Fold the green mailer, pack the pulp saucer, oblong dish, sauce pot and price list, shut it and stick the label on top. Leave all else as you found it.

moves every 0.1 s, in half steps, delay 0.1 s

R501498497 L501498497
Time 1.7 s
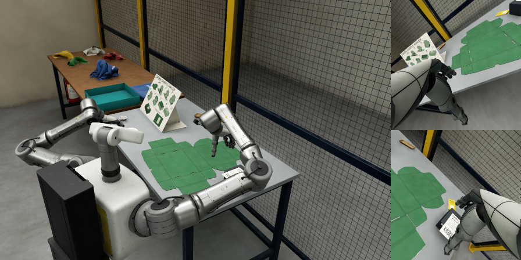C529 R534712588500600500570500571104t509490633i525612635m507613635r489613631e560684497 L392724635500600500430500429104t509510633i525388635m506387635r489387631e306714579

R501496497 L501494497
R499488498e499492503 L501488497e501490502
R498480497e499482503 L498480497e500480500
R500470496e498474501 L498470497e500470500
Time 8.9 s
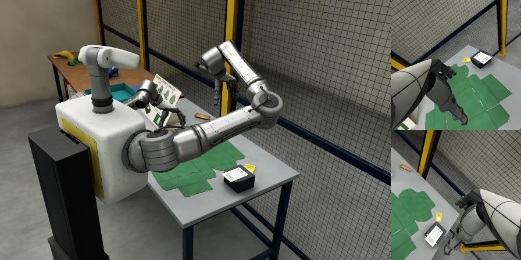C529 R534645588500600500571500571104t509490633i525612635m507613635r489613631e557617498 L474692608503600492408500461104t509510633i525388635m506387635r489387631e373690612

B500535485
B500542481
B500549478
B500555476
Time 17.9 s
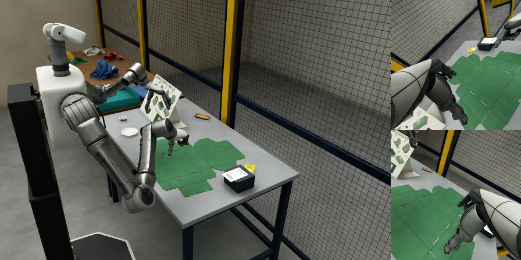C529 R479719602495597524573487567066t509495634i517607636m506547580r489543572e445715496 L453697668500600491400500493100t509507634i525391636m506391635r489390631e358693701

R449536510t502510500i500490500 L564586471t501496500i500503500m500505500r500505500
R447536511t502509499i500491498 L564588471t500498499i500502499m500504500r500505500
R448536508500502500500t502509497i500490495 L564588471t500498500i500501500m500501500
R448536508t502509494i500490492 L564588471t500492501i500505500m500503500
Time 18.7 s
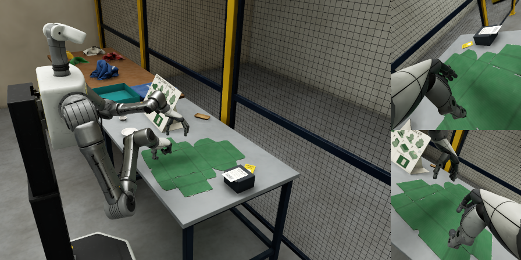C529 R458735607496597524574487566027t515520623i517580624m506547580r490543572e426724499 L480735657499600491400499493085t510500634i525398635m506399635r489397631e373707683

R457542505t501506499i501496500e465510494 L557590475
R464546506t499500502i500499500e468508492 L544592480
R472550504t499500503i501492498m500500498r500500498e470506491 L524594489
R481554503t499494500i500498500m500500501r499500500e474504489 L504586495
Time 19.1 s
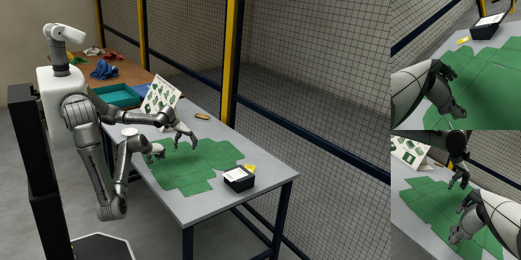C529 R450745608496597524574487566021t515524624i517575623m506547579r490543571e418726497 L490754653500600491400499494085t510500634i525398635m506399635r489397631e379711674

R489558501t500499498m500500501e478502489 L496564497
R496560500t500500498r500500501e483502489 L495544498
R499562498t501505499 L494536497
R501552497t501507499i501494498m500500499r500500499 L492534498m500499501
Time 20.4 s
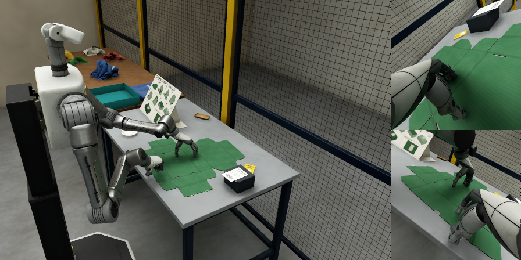C529 R449762609496597524574487566018t516527622i518574623m507547581r489544572e412727495 L490763653502600492400502494085t510501633i525398635m506400635r489397631e377713671

R503500501
hold
R501502502 Lm500494502
R504516503 Lt500498500
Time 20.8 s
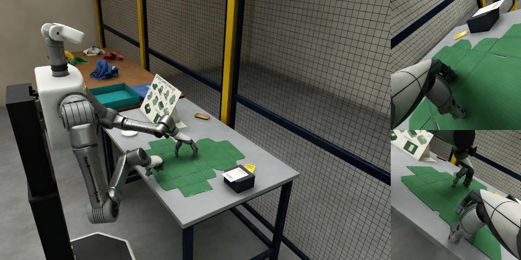C529 R449762609496597524574487566018t516527622i518574623m507547581r489544572e413727495 L490763653503600493400502494085t510500634i525398635m507400635r489397631e377713671

R509532504
R516528507 Lm501494502
R522510511 Lm501493502
R516494507502500499500
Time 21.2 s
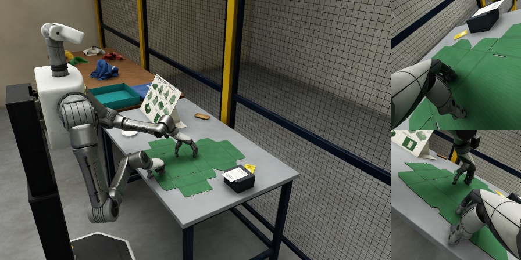C529 R451766610495597524574487566020t515524622i518574623m507547581r489544572e413727497 L490763653503600493400502494085t510500634i525398635m507399635r489397631e377713671

R508488502
R495488496501500497500t501505500 L494534497498500505500
R483494489501500497500
R482506492502500499500 Lt500499500m500493502
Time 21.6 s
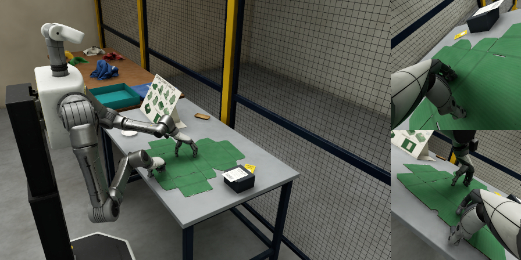C529 R450764609497597525574486566018t516527622i518574623m507547581r489544572e411727496 L490763653503600493400502494085t510500634i525398635m507399635r489397631e377713670

R495516498t500501500e494500494
R506514503t500499500e510500501
R515506506e514500504
R517504506
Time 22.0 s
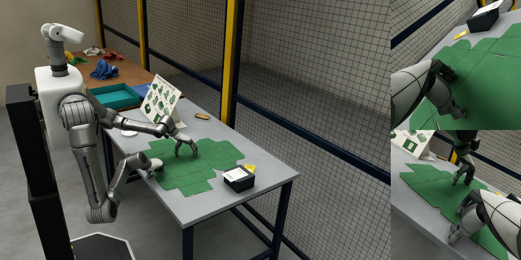C529 R450766610497597525574485566018t516527622i518574623m507547581r489544572e412727495 L490763653503600493400502494085t510499634i525398635m506399635r489397631e377714671

R517502506 Lm501492502
R512494505503500496500 Lt500500501
R507486501505500493500 L495534498
R504476500510500490500
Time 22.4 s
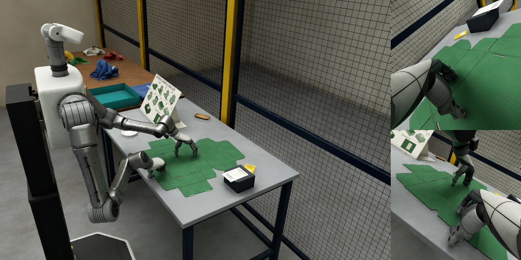C529 R452765611499596527574482565021t515523623i518574623m507547581r489544572e412727496 L490763653503600493400502494085t510499634i525398635m506399635r489397631e377713671

R503470498513500486500t501504499
R507462501513500486500t501505499
R514458504511500487500t501506498 Lt500499500i500501500m500497501
R525458509 Lt500495500i500504500m500501500
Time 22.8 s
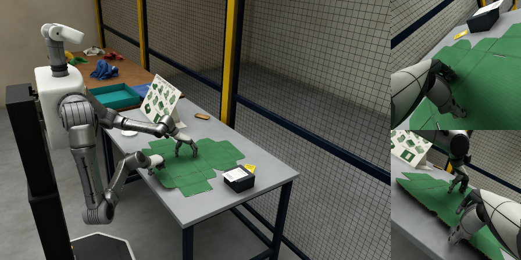C529 R453758611508593535572470563022t515523623i518574623m507547581r489544572e408728494 L490763653502600493400502494084t510499634i525398635m506399635r489397631e377713671

R535462513t502507498 Lt500494501
R542466518t502508498e549494514 Lt500494500
R546472520t502510498e553492517 Lt500496500i500500501
R549482523496500500500t502512498e553494526 Lt500497500i500499500m501501501
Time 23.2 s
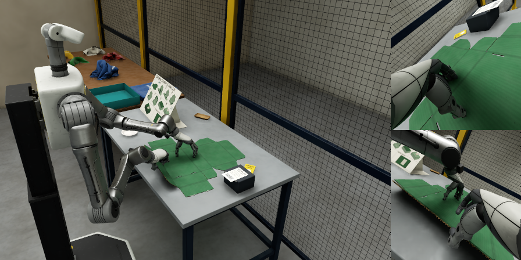C529 R460750614509593536571469563023t515521622i518574623m507547581r489544572e416727497 L490763653501600493400501494083t511498634i525402636m506398634r489397631e378713671

R553494526491502500500t502512499e554494536 Lt500498500i500498500
R554504527483502502500t502510500 Lt500499500
R552508528475504505500
R549512527472504504500 Li500499500m501500502
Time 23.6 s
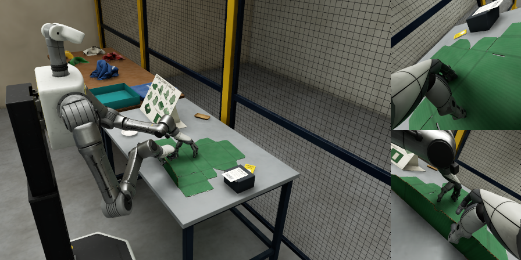C529 R470750618507597525573478564014t516530621i518574623m507547581r489544572e428725506 L490763653501600493400501494085t510500633i525400636m506399633r489397631e378713671

R547516527474502503500t501503500 Lt500498501
R542520522476502502500 Lt500499501
R533520514478502501500t500501500
R500514479487506501500t500501500
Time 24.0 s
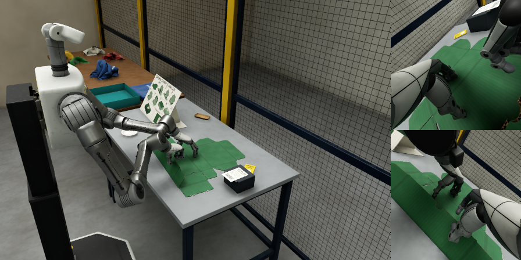C529 R478754622506600507575491566014t516531622i518574623m507547581r489544572e437722517 L490763653501600493400501494085t510500634i525399636m506399634r489397631e378713671

R464506440496510500500t500500501e466514455
R445502414499514498500t500498501e447518429 Li500499500
R445500414499514498500e442514429
R463500445500510500500t500498500 Lt500499500
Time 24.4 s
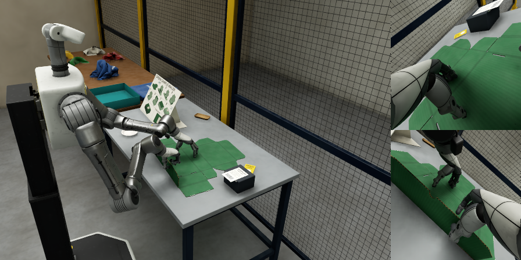C529 R469754607507600505580491559015t516530622i518574623m507547581r489544572e428725505 L490763653501600493400501494085t510500634i525399636m506399634r489397631e378713671

R485502481t500497500 Lt500498500i500501500
hold
hold
hold
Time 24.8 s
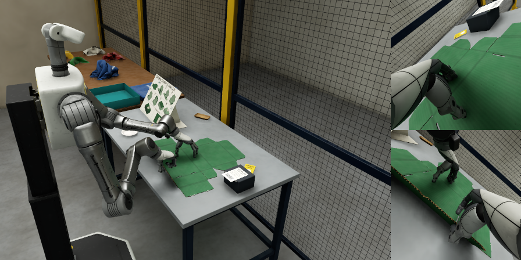C529 R467755605507600505581491558018t516527622i518574623m507547581r489544572e425725503 L490763653501600493400501494085t510500634i525399636m506399634r489397631e378713670

R499500498 Li500499500
R505500484 Lt500499501
R518502454
R529502429500498500500 Lt500499500
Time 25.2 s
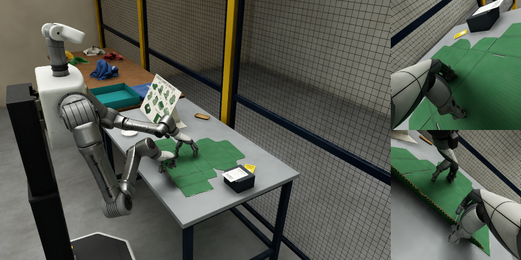C529 R469755600507600505581492558018t516527622i518574623m507547581r489544572e425725499 L490763653501600493400501494085t510500634i525399636m506399634r489397631e378713670

R533502420e511476421 Lt500498500i500501500
R531500437500498500500e517476436 Lt500495500i500502500m501500502
R533496473500496500500e525480470 Lt500496501
R535490506499490503500
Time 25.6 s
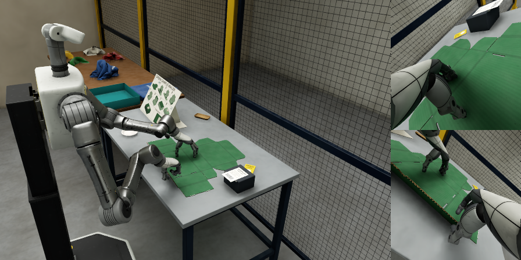C529 R475754588507600506580491560018t516527622i518574623m507547581r489544572e428720487 L490763653501600493400501494084t510500634i525400636m506399634r489397631e378713671

R539484524498482505500 Lt500498501i500499500
R535478535498476508500 Lt500498500
R530478543498472508500 Lt500499500
R522480552498472508500 Lt500497500
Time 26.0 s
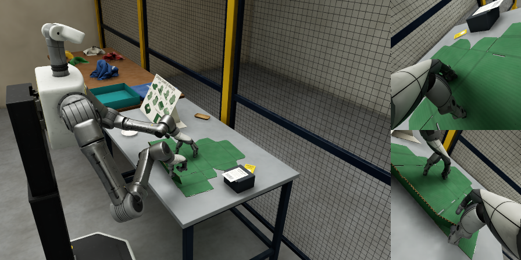C529 R482751594501600504569496572019t515525623i518574623m507547581r489544572e442715490 L490763653501600493400501494085t510500634i525399636m506399634r489397631e378713671

R511482558498472508500
R499484560496472509500 Lt500498501
R489490559495472507500t501502499
R483494555497474506500 Lt500498500
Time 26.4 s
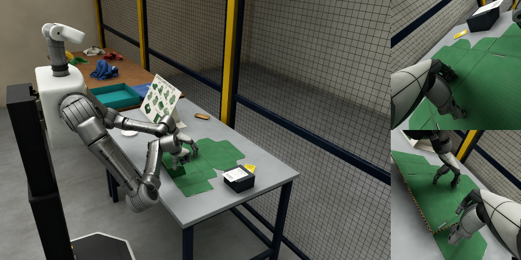C529 R483748606495600501553502585019t515525623i518574623m507547581r489544572e454709499 L490763653501600493400501494085t510500634i525399636m506399634r489397631e378713671

R476500548497476506500t501503499
R469504540498482505500 Lt500495500i500501500
R470506533499490503500 Lt500496501
R471508525 Lt500497501
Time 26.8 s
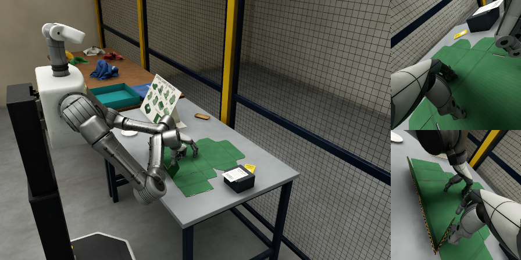C529 R477749615492600498541505591017t516527622i518574623m507547581r489544572e458708506 L490763653502600493400501494084t510500634i525400636m506399634r489397631e378713671

R473508517 Li500499500
R496498505 Lt500498500
R541478484 Lt500499500
R581472473502496499500t500499500
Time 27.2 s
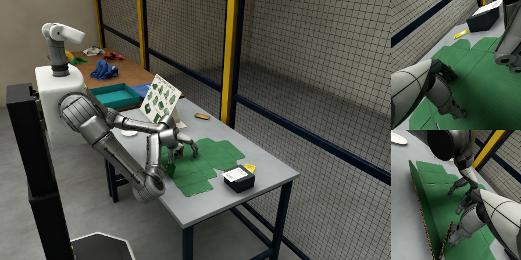C529 R477748615492600498541505591017t516528622i518574623m507547581r489544572e458708507 L490763653502600493400501494085t510500634i525399636m506399634r489397631e378713671

R601486476505486493500
R606508480507478487500
R608520484510476485500
R607526487510474485500
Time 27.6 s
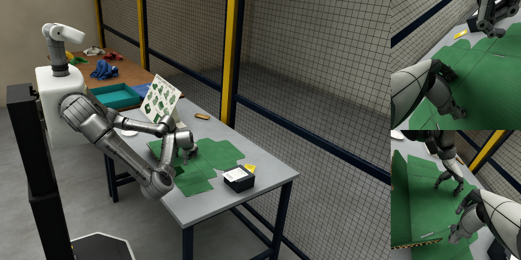C529 R499748611499600502528498596018t516527622i518574623m507547581r489544572e467699502 L490763653502600493400501494085t510500634i525399636m506399634r489397631e378713671

R609528486509474484500
R607530487511474483500 Lm501499501
R602532487511474483500
R581538489508480486500
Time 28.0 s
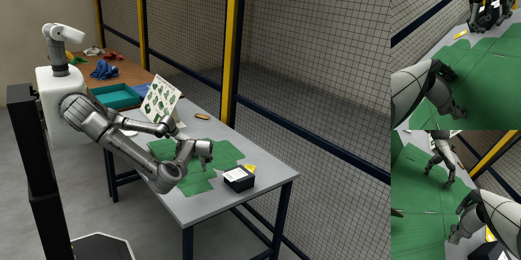C529 R522754608510599510508489599018t516527622i518574623m507547581r489544572e475689504 L490763653501600493400501494085t510500634i525399636m506399633r489397631e378713671

R549548493
R521548497501498497500
R504528500
hold
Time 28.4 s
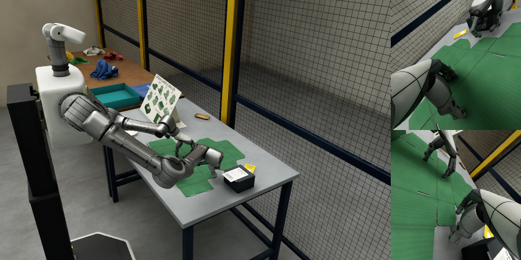C529 R529762607512598512503487599018t516527622i518574623m507547581r489544572e476689508 L490763653501600493400501494085t510500634i525399636m506399633r489397631e378713671

hold
hold
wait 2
R499502503
hold
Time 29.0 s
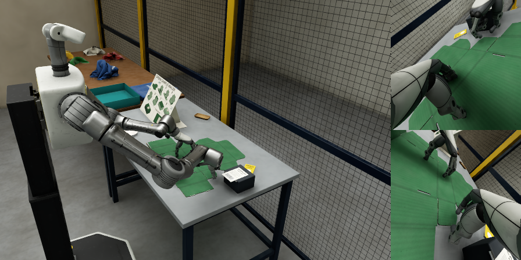C529 R529763607512598512504487599018t516527622i518574623m507547581r489544572e476689509 L490763653501600493400501494085t510500634i525399636m506399633r489397631e378713671

hold
hold
R497516504
R495530507
R491524516
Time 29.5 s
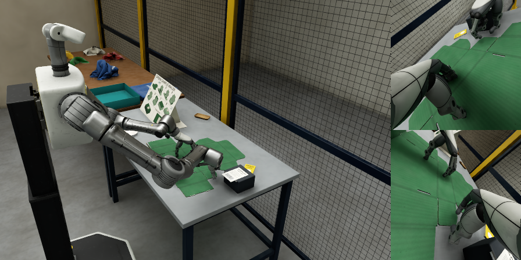C529 R529765608512598512504487599018t516527622i518574623m507547581r489544572e475691510 L490763653501600493400501494085t510500634i525399636m506399633r489397631e378713671

R489508522
R491496516502500499500t500501501
R493490508
R499492494503500501500t501506500
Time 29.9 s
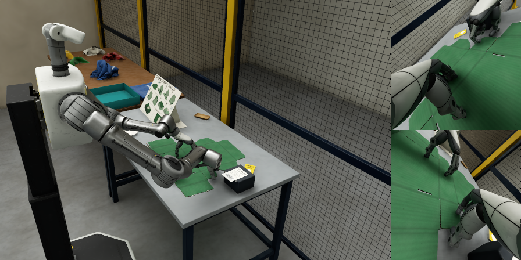C529 R528766610513598513503487599023t515521623i518574623m507547581r489544572e475691511 L490763653501600493400500494085t510500634i525399636m506399633r489397631e378713671

R506496483503500501500t501507499
R506508485t501506499
R503514496t500502500
R497512506t500499500
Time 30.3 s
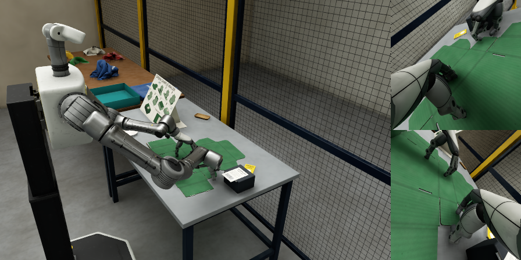C529 R528766608513598514503486599016t516528622i518574623m507547581r489544572e475691510 L490763653501600493400500494085t510500634i525399636m506399633r489397631e378713671

R493506513500500500500
R491506516t500498501
R491504516t500499501
R491498512504500500500
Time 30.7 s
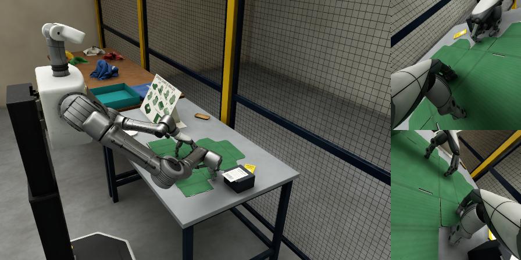C529 R528766610513598514503486599021t515524622i518574623m507547581r489544572e475691511 L490763653501600493400500494085t510500634i525399636m506399633r489397631e378713671

R492488507509500500500
R493478504516500500500t501506500
R493466504521500500500t501507500e498496471
R490460508521500500500t502509499e499494473
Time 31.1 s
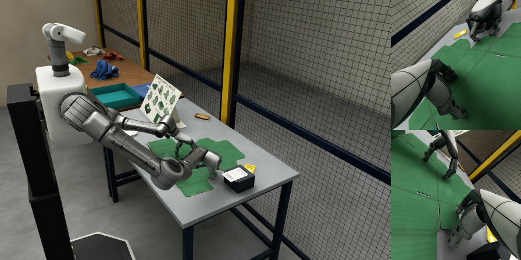C529 R528763611513597521503478597024t515521623i518574623m507547581r489544572e474691507 L491763653501600493400501494085t510501634i525399636m506399633r489397631e378713671

R488458516516500500500
R483460528510500501500t502510498
R478462539t502510498
R475468546t502511498
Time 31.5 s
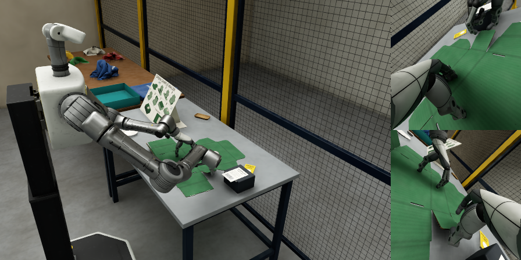C529 R526754613514594530503469595022t515522623i518574623m507547581r489544572e475690504 L490763653501600493400500494085t510500634i525399636m506399633r489397631e378713671

R471478550t502512498
R471492555498500501500
R472500557494502501500t501507500
R476498552486500503500t500502500
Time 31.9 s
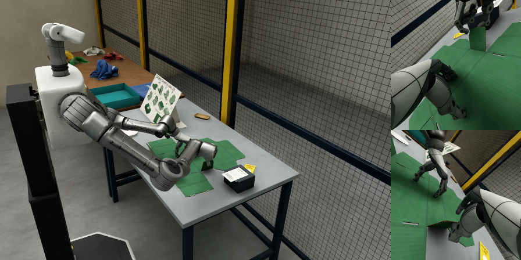C529 R521749623513595529503471596012t517533621i518574623m507547581r489544572e474693511 L490763653501600493400500494085t510500634i525399636m506399633r489397631e378713671

R476502552480500504500t500500501
R473514558480498509500t500498501
R471526564482498512500t500497501
R475538557483498514500t500496500
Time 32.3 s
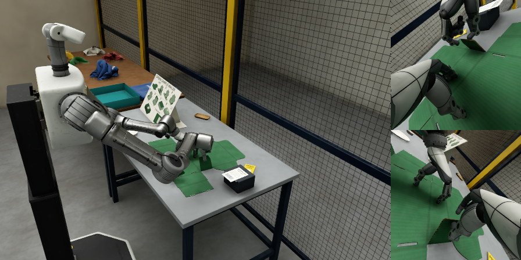C529 R515752634507598516503484599013t517532622i518574623m507547581r489544572e475691526 L490763653501600493400500494085t510500634i525399636m506399633r489397631e378713671

R479534541486498512500t500497500
R488494495492500507500t500497500
R498448451
R504434420t500498500
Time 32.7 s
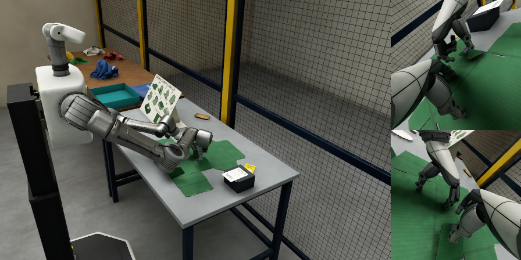C529 R512754638500600508503492600017t516528622i518574623m507547581r489544572e477689528 L490763653501600492400501493085t510500634i525399636m506399633r489397631e378713670

R505444410
R503464402
R504482395
R504502392499500498500
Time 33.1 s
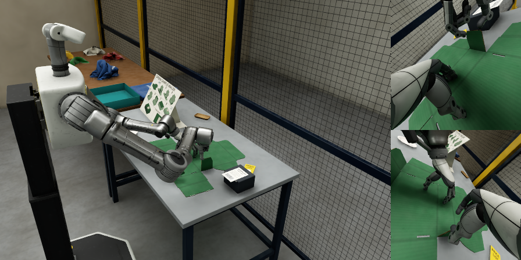C529 R512744619501600508504492600018t516526622i518574623m507547581r489544572e478686507 L490763653501600493400500494085t510500634i525399636m506399633r489397631e378713671

R505516394502500495500
R504530395503500494500
R504538395502500492500
R504540400504500491500
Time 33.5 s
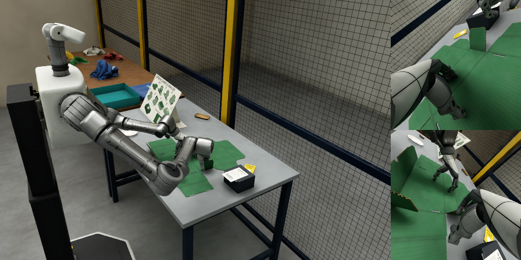C529 R513748596505599510504490599018t516526622i518574623m507547581r489544572e472686487 L490763653501600493400500494085t510500634i525399636m506399633r489397631e378713671

R504544404504500491500
R502560426502500492500
R502570453502502495500
R500550479
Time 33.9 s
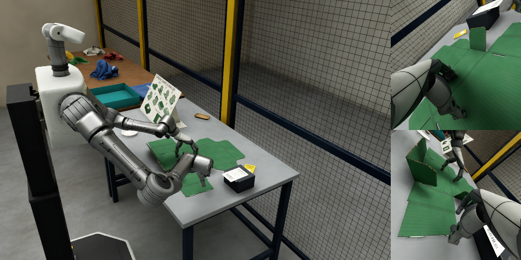C529 R514759578512598513503487599018t516526622i518574623m507547581r489544572e465688476 L490763653501600493400500494085t510500634i525399636m506399633r489397631e378713671

hold
hold
hold
R498514505
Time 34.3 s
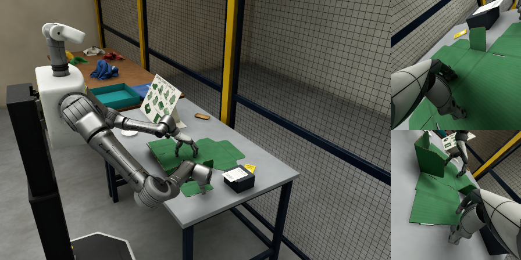C529 R514763577512598513504487599018t516526622i518574623m507547581r489544572e465688476 L490763653501600493400501494085t510500634i525399636m506399633r489397631e378713671

R496528509
R492522518
R489504522
R491488516504500500500t500500501
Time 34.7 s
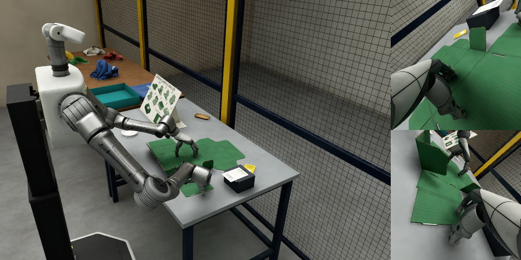C529 R513766579513598513504487599019t516525621i518574623m507547581r489544572e464691479 L490763653501600493400501494085t510500634i525399636m506399633r489397631e378713671

R495478507509500500500
R502478492511500499500t501506500
R507490480511500499500
R507512484t501505499
